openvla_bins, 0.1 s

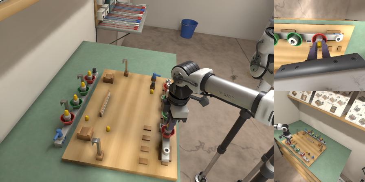R 120 121 712, -9 76 64, 11 65 -75, 15. Base. Camera 652, 9 -76 -64

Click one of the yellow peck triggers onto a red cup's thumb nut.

128 130 130 128 128 128 18 128 128 128
